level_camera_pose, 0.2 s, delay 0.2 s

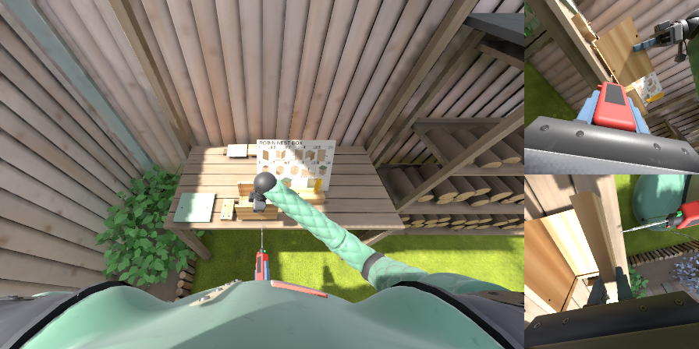R -31 745 380, -21 98 0, 0 0 -100, 16. L 0 863 160, -1 1 100, 70 -71 1, 42. Base. Head 0 52. Camera 1643, 0 79 61, 100 0 0
R492686345479598500500500400016 L500716290499501600570429501042 B500500500 E500500

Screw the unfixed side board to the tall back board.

R492689345478598500500500400000 L500716290499501600570429501032
